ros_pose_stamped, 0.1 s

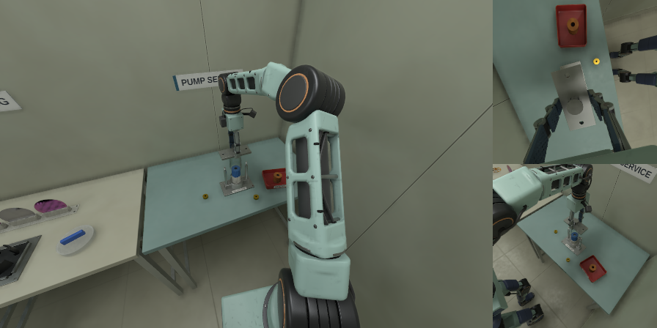R 606 60 246, 0 0 -100, -98 -19 0, 61. Base. Camera 3 120 691, 74 -14 -66, -19 -98 0
pose: {position: {x: 0.6062, y: 0.0601, z: 0.2463}, orientation: {x: 0.771, y: -0.636, z: 0.000, w: 0.003}}
gripper: {position: 0.0611}
base: {forward: 0.0000, left: 0.0000, turn_left: 0.000}

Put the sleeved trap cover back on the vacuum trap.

pose: {position: {x: 0.6060, y: 0.0602, z: 0.2327}, orientation: {x: 0.772, y: -0.636, z: 0.000, w: 0.003}}
gripper: {position: 0.0517}
base: {forward: -0.0002, left: 0.0001, turn_left: 0.000}
